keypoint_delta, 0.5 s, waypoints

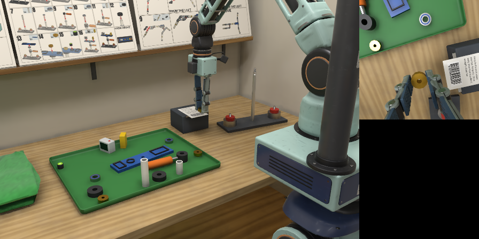R 70 427 1225, -1 100 0, -50 -1 87, 28. Base. Camera 568, -1 36 93, 100 2 0

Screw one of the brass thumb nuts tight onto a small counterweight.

R595500577508499515496500481
